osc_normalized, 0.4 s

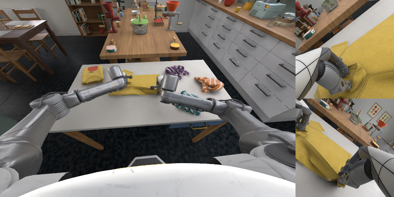R 609 -129 883, 14 0 -99, 99 0 14, 0, tips 17 42 135, 25 55 136, 7 54 136, -11 51 132. L 735 128 821, 0 -1 -100, -100 0 0, 16, tips 16 -35 135, 25 -67 135, 6 -67 135, -12 -67 132. Base. Camera 130 -7 1411, 60 -5 -80, -9 -100 0

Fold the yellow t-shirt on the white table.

[0.056, 0.009, 0.054, 0.004, 0.122, -0.011, 1.00, 0.000, 0.000, 0.000, 0.000, 0.000, 0.000, 0.000, 0.000, 0.000, 0.000, 0.000, 0.000, 0.000, 0.000, 0.000, 0.000, 0.000, 0.000, 0.70, 0.000, 0.000, 0.000, 0.000, 0.000, 0.000, 0.000, 0.000, 0.000, 0.000, 0.000, 0.000, 0.000, 0.000, 0.000]
